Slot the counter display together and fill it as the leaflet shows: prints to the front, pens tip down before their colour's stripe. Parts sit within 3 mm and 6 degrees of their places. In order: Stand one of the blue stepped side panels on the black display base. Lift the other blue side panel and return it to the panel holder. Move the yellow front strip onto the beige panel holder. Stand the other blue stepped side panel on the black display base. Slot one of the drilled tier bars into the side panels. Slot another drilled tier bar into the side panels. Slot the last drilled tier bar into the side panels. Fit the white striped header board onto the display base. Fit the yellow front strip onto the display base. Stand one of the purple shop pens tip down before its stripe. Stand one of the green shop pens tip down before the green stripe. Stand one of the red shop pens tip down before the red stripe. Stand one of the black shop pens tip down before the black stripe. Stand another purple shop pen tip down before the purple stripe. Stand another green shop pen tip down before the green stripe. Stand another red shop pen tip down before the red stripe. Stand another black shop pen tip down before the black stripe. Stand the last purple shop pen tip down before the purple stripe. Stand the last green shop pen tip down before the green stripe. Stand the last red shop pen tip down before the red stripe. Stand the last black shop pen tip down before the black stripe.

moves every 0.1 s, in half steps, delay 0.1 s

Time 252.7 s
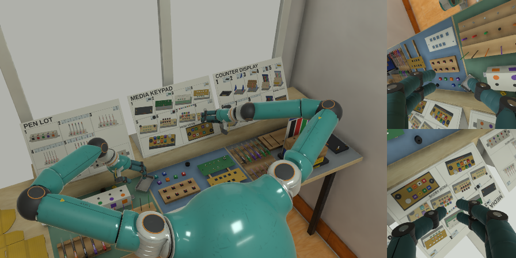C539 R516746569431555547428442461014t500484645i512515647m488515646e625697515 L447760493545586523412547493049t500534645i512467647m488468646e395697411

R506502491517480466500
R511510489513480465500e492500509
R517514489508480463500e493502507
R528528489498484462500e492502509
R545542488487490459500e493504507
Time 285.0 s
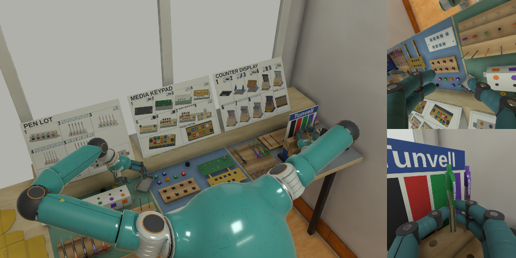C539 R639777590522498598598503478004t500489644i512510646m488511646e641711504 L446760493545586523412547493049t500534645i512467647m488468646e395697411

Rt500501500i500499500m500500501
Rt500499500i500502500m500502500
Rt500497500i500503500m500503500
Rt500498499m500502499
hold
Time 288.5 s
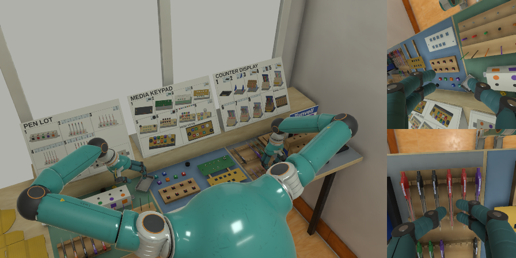C539 R591801551495600498411495455014t500484645i512515646m488515646e638705505 L447760493545586523412547493049t500534645i512467647m488468646e395697411

hold
R500518500
R500538497e490506513
R500544497e487508516
R500538500
R500536497
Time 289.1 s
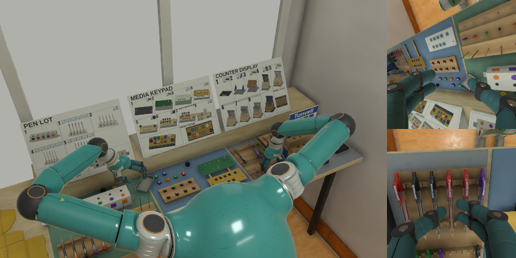C539 R591807551495600498411495455014t500484645i512515646m488515646e637706507 L447760493545586523412547493049t500534645i512467647m488468646e395696411

R501522501
R501514499
Ri500502501
Rt500498501m500502501
Ri500504501m500503501
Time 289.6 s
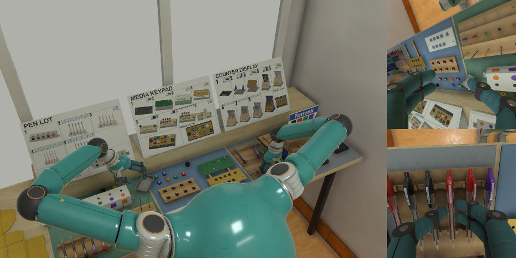C539 R591812551495600498411495455010t500485645i512512646m488513646e635708509 L446760493545586523412547493049t500534645i512467647m488468646e395697411

Rt500501501i500500501m500500501
Rt500503501i500497501m500498501
Rt500504501m500497501
Rt500499500i500501501m500497501
Rt500503498i500499499m500499499
Rt500507497i500496498m500497498
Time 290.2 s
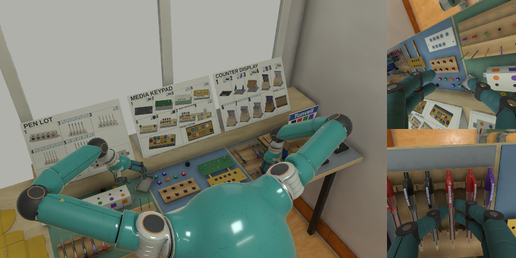C539 R591812551495600498411495455008t500486646i512511647m488511647e635708509 L446760493545586523412547493049t500534645i512467647m488468646e395697411

Rt500511495i500494497m500495497
Rt500510496
R500504500i500494498m500494498
hold
hold
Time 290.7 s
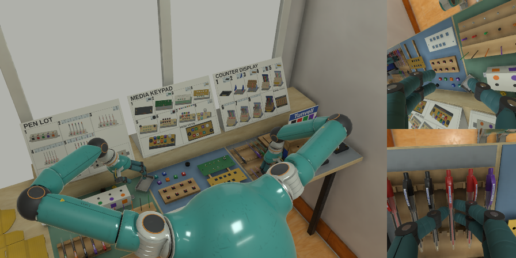C539 R591812551495600498411495455006t500488645i512510646m488510646e635708509 L447760493545586523412547493049t500534645i512467647m488468646e395697411

hold
R500486500
R501466501501498499500
R511452508508488497500
R521446515518474496500
R537442525527456490500t500506498i500495498m500496498
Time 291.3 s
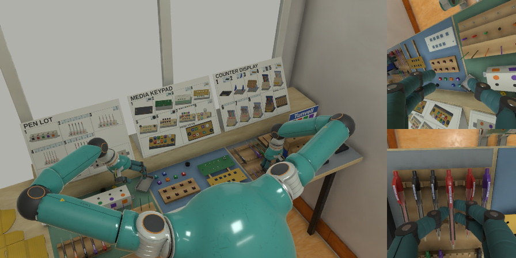C539 R592806552496600501413497451006t500488645i512511646m488511646e637706506 L446760493545586523412547493049t500534645i512467647m488468646e395697411

R548440534535442484500
R551442537538438479500
R553444535538440473500
R551444537537442469500
R553446535537442466500
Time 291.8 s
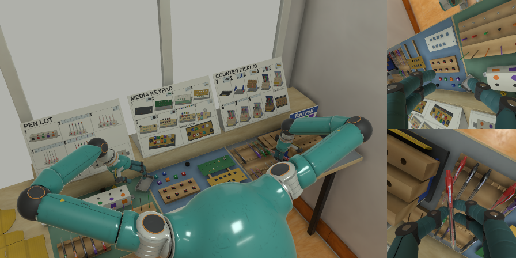C539 R605790561504594533450531419006t500487645i512511646m488511646e645699492 L447760493545586523412547493049t500534645i512467647m488468646e395697411

R552450532534444460500e518490450
R550454529534448455500t500507497m500495498
R544456527534452452500t500506498m500496499
R541460524532454448500t500507497m500495498
R537462522532458445500
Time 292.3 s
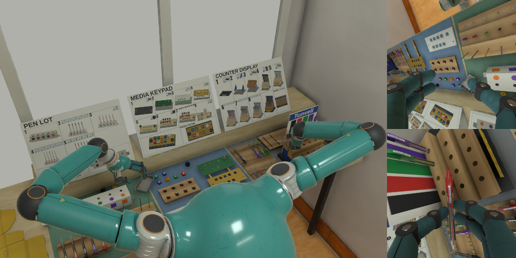C539 R618777570511577563506563423006t500488645i512511646m488511646e649695479 L447760493545586523412547493049t500534645i512467647m488468646e395697411

R534464520531462440500
R530468515531466438500t500506498m500496499e503504492
R523474511529470436500e503508500
R514476508529474433500e499508516
R511480506528480429500m500495498e494508528
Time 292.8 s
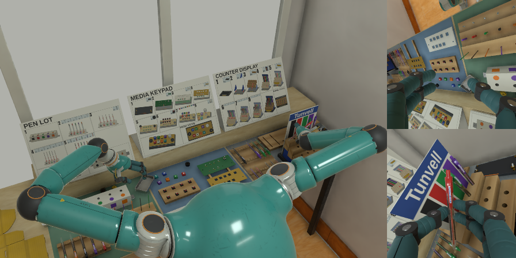C539 R628766576518542589571557459006t500488645i512511646m488511646e650695476 L447760493545586523412547493049t500534645i512467647m488468646e395697411

R504486501528486429500e492514542
R500492503527490431500t500507497m500494498
R501500516522494443500t500506497m500495498
R503512528515498459500t500507497i500494498m500494498
R507516538508500477500t500506498i500495499m500496499
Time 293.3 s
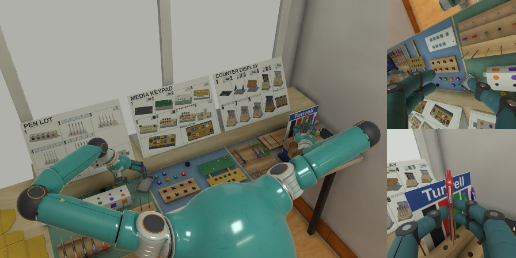C539 R630762578522506597597509478006t500488645i512511646m488511646e648699488 L447760493545586523412547493049t500534645i512467647m488468646e395697411

R509518540m500496498
R506512525
Ri500495498
R501500501
hold
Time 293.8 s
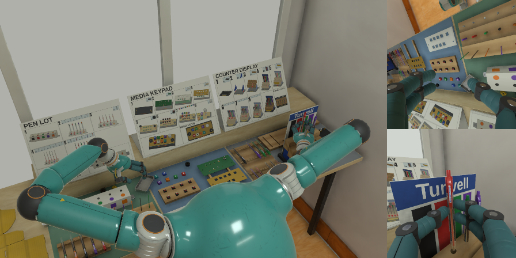C539 R631765586522500598598500478006t500487645i512511647m488511646e645704495 L447760493545587523412547493049t500534645i512467647m488468646e395697411

R500500500
R500502500504500501500
R500506500506500503500
R499510499
R500510500
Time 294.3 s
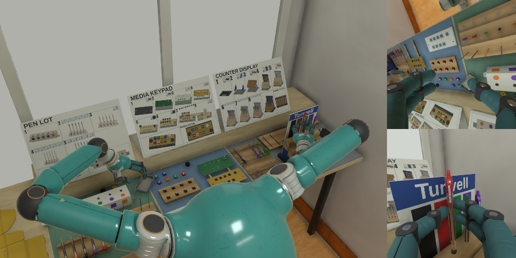C539 R631765586522498598598501478006t500487645i512510647m488511646e644704496 L447760493545586523412547493049t500534645i512467647m488468646e395697411

R501510499501500499500
R500512500
R500512503
R500510503
R500510503
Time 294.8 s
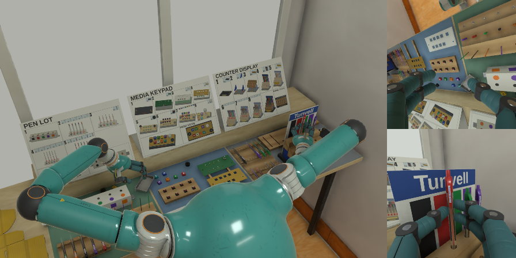C539 R631769586522497598598502478006t500487645i512511647m488511646e643706499 L447760493545586523412547493049t500534645i512467647m488468646e395697411

R500510503
R501510504
R501510501
R499508496
R497504492
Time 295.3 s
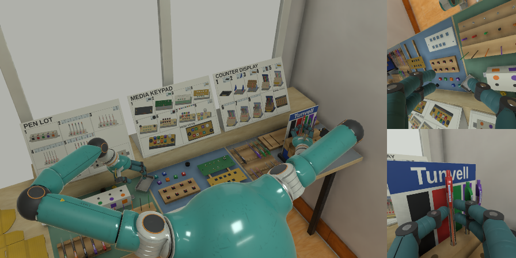C539 R632771587522497598598502478006t500487645i512511647m488511645e642708501 L447760493545586523412547493049t500534645i512467647m488468646e395697411

R497502492
hold
R501502504
R504502510
R503502508
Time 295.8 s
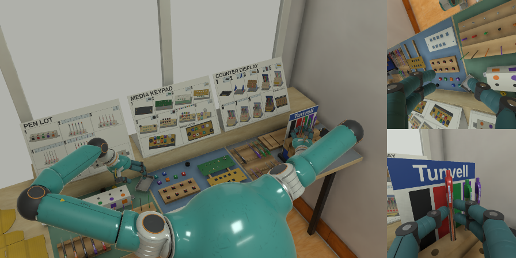C539 R631772585522497598598502478006t500487645i512510646m488511646e642708501 L447760493545586523412547493049t500534645i512467647m488468646e395697411

R499502499
R497502492
R497502492
R499502499
R501502504
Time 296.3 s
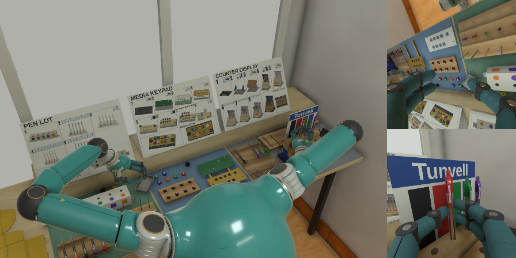C539 R631773585522497598598502478006t500487645i512511646m488511646e642709501 L447760493545586523412547493049t500534645i512467647m488468646e395697411

R503502508
R501504507
R500506500
R499508496
R500510497
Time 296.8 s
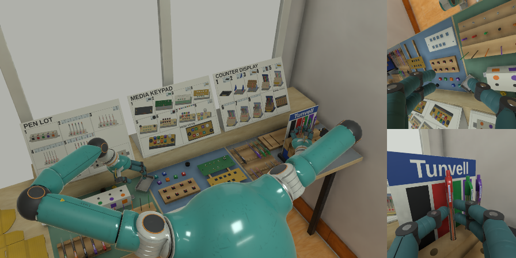C539 R631774586522497598598502478006t500487645i512511647m488511646e642710502 L447760493545586523412547493049t500534645i512467647m488468646e395697411

R500512500
R500510500
hold
hold
Ri500494497m500497499
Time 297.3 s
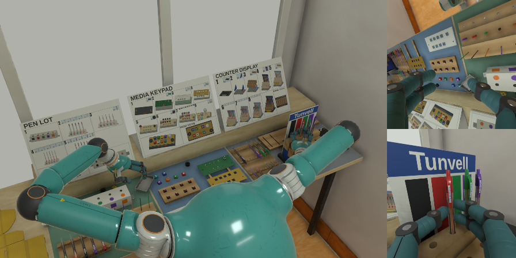C539 R631776586522497598598502478006t500487645i512511646m488511646e641711503 L447760493545586523412547493049t500534645i512467647m488468646e395697411

hold
Rt500503499i500497499m500498500
Rt500501500i500500501m500499500
Rt500498500i500502500m500501500
Rt500497500i500503500m500503500
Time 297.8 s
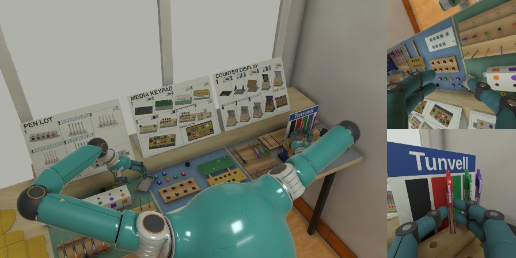C539 R631776586522497597598502478007t500487646i512511647m488512646e641711503 L447760493545586523412547493049t500534645i512467647m488468646e395697411

hold
hold
Ri500502500
hold
R497500489
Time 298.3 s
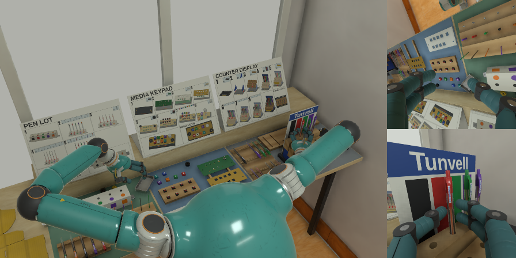C539 R631776586522497597598502478013t500484646i512514647m488514646e641711503 L447760493545586523412547493049t500534645i512467647m488468646e395697411

R493500468
R491502455497500506500
R490502453496500516500
R493500468490504533500
R497500486482510552500
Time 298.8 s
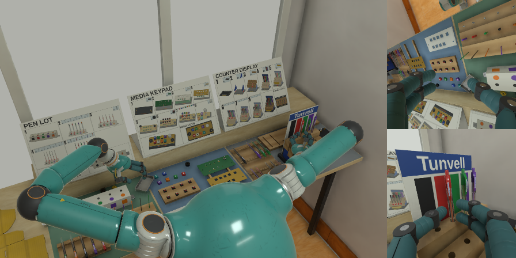C539 R629776577522500598597507478014t500484646i512515647m488515646e643709500 L447760493545586523412547493049t500534645i512467647m488468646e395697411

R499500496478514565500
R497500497478518568500
R494500494478524568500
R491502492478530568500e514480458
R487502490479534564500
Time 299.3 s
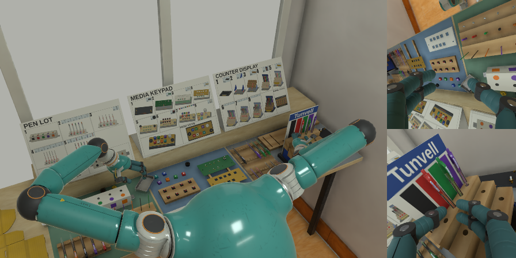C539 R629777575526530592579549462014t500484646i512515647m488515646e647699489 L447760493545586523412547493049t500534645i512467647m488468646e395697411

R483504486479536561500
R479506482479540558500
R474510480478546557500
R469514478478550554500
R466518475478552548500
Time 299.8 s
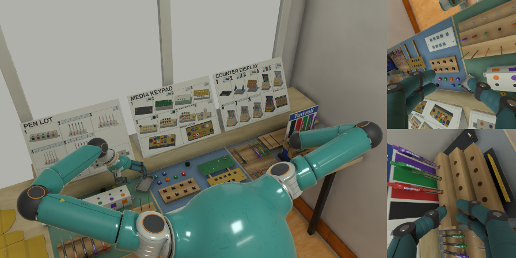C539 R623779570527566570515569429014t500484646i512515647m488515646e648697484 L447760493545586523412547493049t500534645i512467647m488468646e395697411

R460524472476556544500
R455530472476558541500
R448538471478560537500
R442546471478562531500
R445548473478558526500
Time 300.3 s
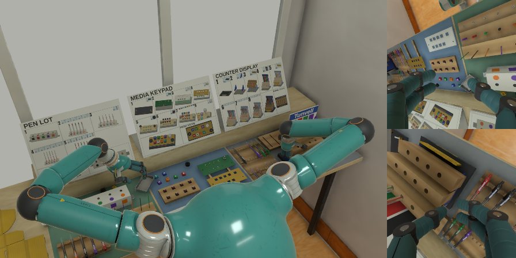C539 R611787562524589539449545427014t500484646i512515647m488515646e645699493 L447760493545587523412547493049t500534645i512467647m488468646e395697411

R452544478480550520500
R460538483485542513500
R466532486486534509500
R476522490492522506500
R490510496497508503500
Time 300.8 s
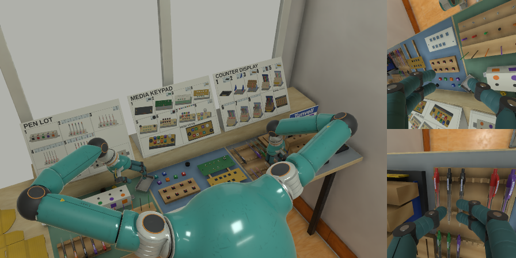C539 R598799555519597512415523453014t500484646i512515647m488515646e637704506 L447760493545587523412547493049t500534645i512467647m488468646e395697411

hold
hold
hold
R501520499
R501538499e487506516 Le500498500
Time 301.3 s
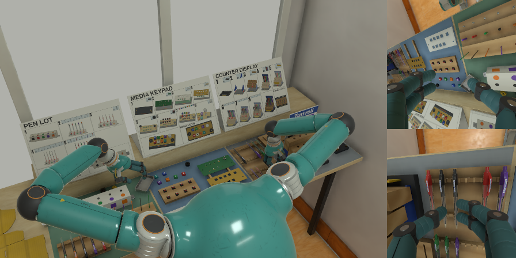C539 R597800554518598510413521455014t500484646i512515647m488515646e636705507 L447760493545586523412547493049t500534645i512467647m488468646e395697411

R501544499
R503538500500500500500
R503534497
R500526500
R500516500
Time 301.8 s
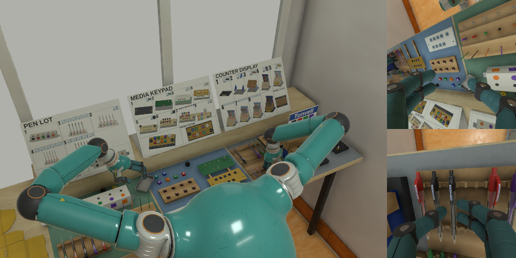C539 R597810554519598509413521456014t500484646i512515647m488515646e633708511 L447760493545586523412547493049t500534645i512467647m488468646e395697411

hold
hold
hold
Rt500506500i500495500m500496501
hold
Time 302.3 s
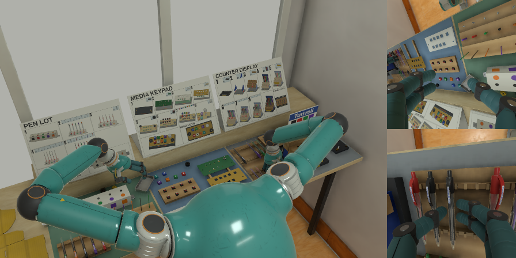C539 R597812554518598509413521455014t500484646i512515647m488515646e633709512 L447760493545586523412547493049t500534645i512467647m488468646e395697411

Rt500506500i500494500m500495500
Rt500502499i500498499m500498499
Rt500505497i500496498m500496498
Rt500509496i500493497m500493497
Rt500511495i500492497m500492497
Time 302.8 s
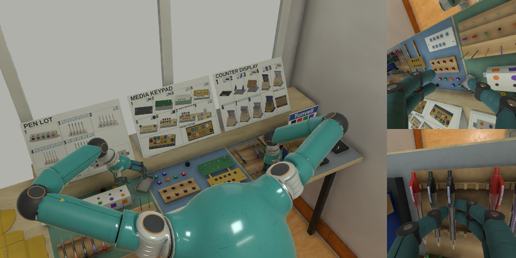C539 R597812554518598509413521455007t500488646i512512647m488512647e633709512 L447760493545586523412547493049t500534645i512467647m488468646e395697411

hold
R500490500
R500472500
R504456504503494497500
R510448507507480496500
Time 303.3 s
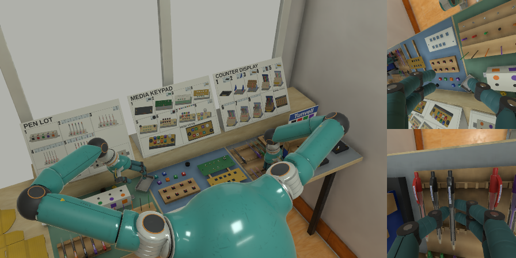C539 R598809554518598509413521456006t500489645i512512647m488512647e634708511 L447760493545586523412547493049t500534645i512467647m488468646e395697411

R520442514513462490500
R530436521520444480500
R535434527522434474500
R537434531524432470500
R537436534524436465500
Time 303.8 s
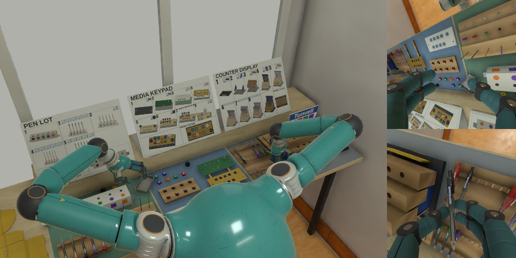C539 R604793559523592532441540429006t500489645i512512647m488512647e641702500 L447760493545586523412547493049t500534645i512467647m488468646e395697411

R536440532522438460500
R534444534522440455500
R533448532521444450500
R530452530521448448500
R530458527522452443500e511498474
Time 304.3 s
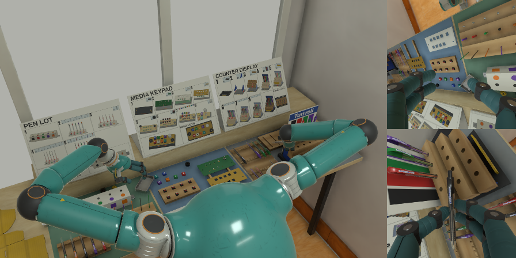C539 R614776569527571566509566425006t500489645i512512647m488512647e647698488 L447760493545586523412547493049t500534645i512467647m488468646e395697411

R526462522521456439500
R520464517521458436500
R516472510521464436500
R511476503522468435500
R506482497522472429500
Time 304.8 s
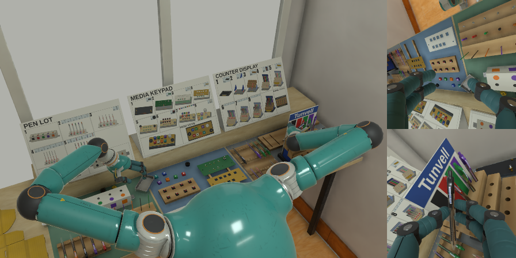C539 R621765575527539588571553455006t500489645i512512647m488512647e648697483 L447760493545586523412547493049t500534645i512467647m488468646e395697411

R501486490524478428500
R500494494522484435500
R503506511518490448500
R506516528513494465500
R509520540
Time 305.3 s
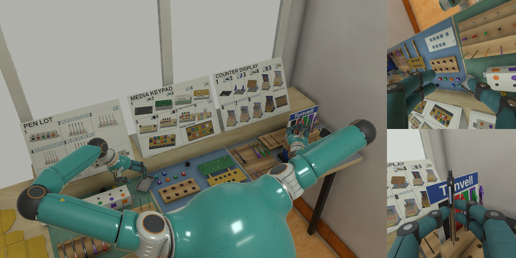C539 R622762575523504597597506477006t500489645i512512647m488512647e646701491 L447760493545586523412547493049t500534645i512467647m488468646e395697411

R509514534
R504506516
hold
hold
hold
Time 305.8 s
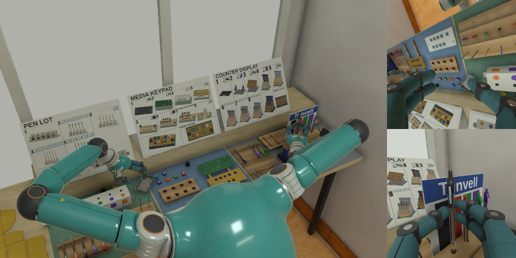C539 R623765582522500598598500478006t500489645i512512647m488512647e644704496 L447760493545586523412547493049t500534645i512467647m488468646e395697411

R499502501501500499500
R497506500504500499500
R499510499
R500510500t500509497i500491497m500491497
R500510500
R500512500
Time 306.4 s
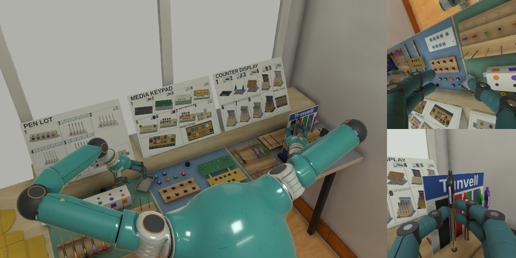C539 R623766582522498598598500478006t500489645i512512647m488512647e644706498 L447760493545586523412547493049t500534645i512467647m488468646e395697411

R501512501
R501510501
R500510503
R501510504
R501510504
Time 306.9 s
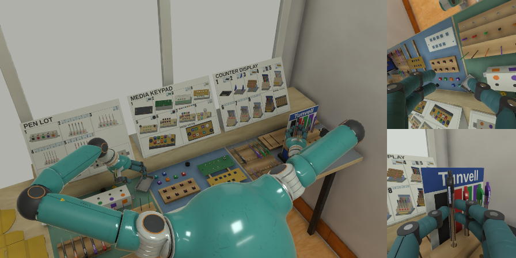C539 R623769582522498598598500478006t500489646i512512647m488511647e643708500 L447760493545586523412547493049t500534645i512467647m488468646e395697411

R500510503
R499508496
R497504492
R496502490
R499502496
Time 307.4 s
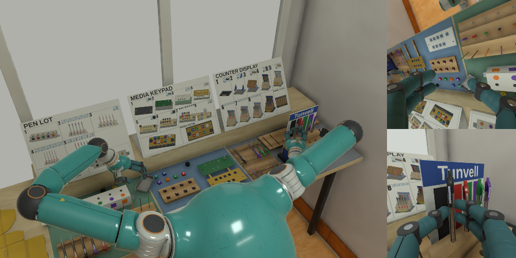C539 R623772582522498598598500478006t500489646i512512647m488511647e642709501 L447760493545586523412547493049t500534645i512467647m488468646e395697411

R501502504
R501502510
R501502507
R500502500
R499502493
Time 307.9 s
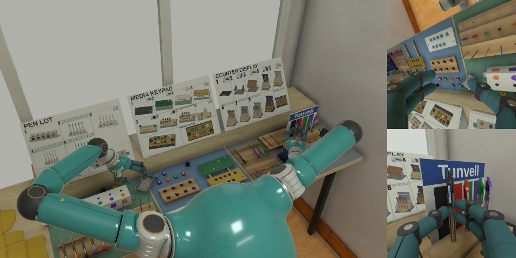C539 R623772582522498598598500478006t500489646i512512647m488512647e642710502 L447760493545586523412547493049t500534645i512467647m488468646e395697411

R497504492
R500504497
R501506504
R503506508
R500500500500500500500
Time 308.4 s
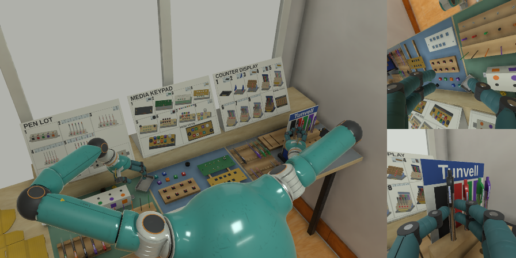C539 R623772582522498598598500478006t500489646i512512647m488512647e642710502 L446760493545586523412547493049t500534645i512467647m488468646e395697411

hold
hold
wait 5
R500500500
R499500501
R494500503
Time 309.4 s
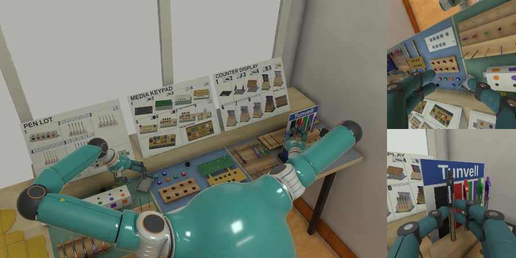C539 R623772582522498598598500478006t500489646i512512647m488512647e642710502 L447760493545586523412547493049t500534645i512467647m488468646e395697411

R496502501
R501502496
R507502493
R507504496
R503504503
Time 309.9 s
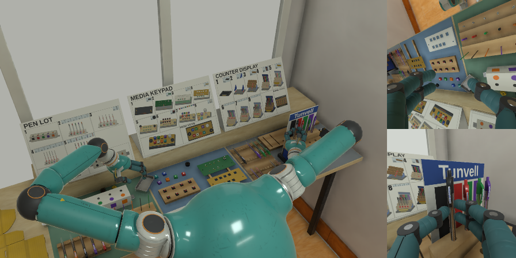C539 R623772581522498598598500478006t500489646i512511647m488512647e642710502 L446760493545586523412547493049t500534645i512467647m488468646e395697411

R499504510
R496506510
R496506501
R496506493
R500500500500500500500
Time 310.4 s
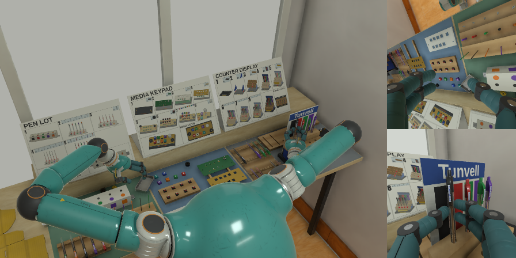C539 R623772582522497598598500478006t500489646i512511647m488511647e642710502 L446760493545586523412547493049t500534645i512467647m488468646e395697411

hold
hold
hold
hold
hold
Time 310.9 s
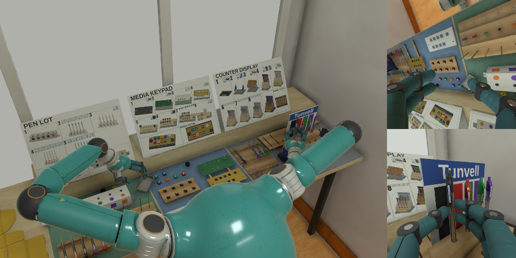C539 R623772582522497597598500478006t500489646i512511647m488511647e642710502 L447760493545586523412547493049t500534645i512467647m488468646e395697411

hold
R500500500
R500498497
R497496497
R492498500
R496500501
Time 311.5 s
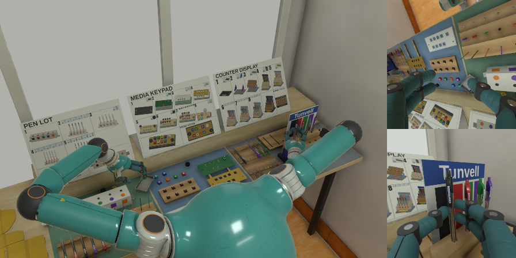C539 R622772582522497597598500478006t500489646i512511647m488512647e642710502 L447760493545586523412547493049t500534645i512467647m488468646e395697411

R503502500
R508502497
R510502496
hold
R499502501
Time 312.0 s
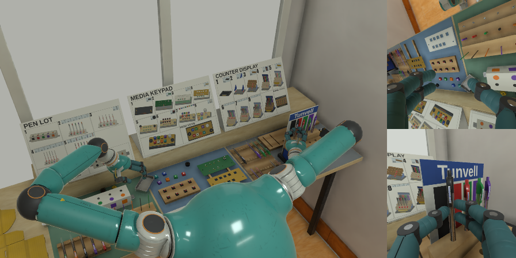C539 R623772581522497598598500478006t500489646i512511647m488511647e642710502 L447760493545586523412547493049t500534645i512467647m488468646e395697411

R492502503
R489502503
R494502503
R503502500
R508502497
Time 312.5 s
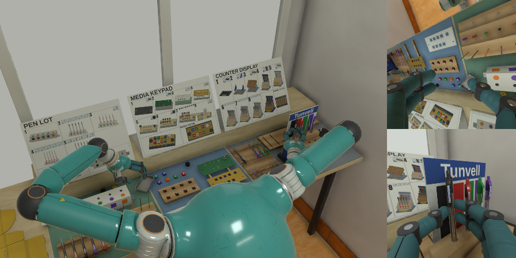C539 R622772582522497597598500478006t500489646i512511647m488512647e642710502 L447760493545586523412547493049t500534645i512467647m488468646e395697411

R510502496
hold
R499502501
R493502504
R487502504
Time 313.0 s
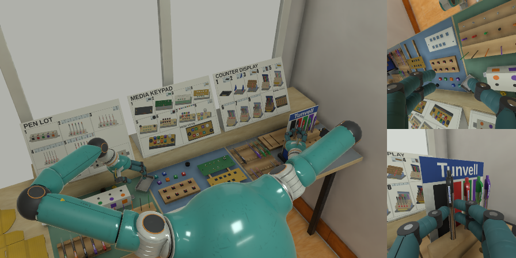C539 R623773582522497598598500478006t500489646i512511647m488511647e642710502 L447760493545586523412547493049t500534645i512467647m488468646e395697411

hold
R501502499
R508500497
R511502497
hold
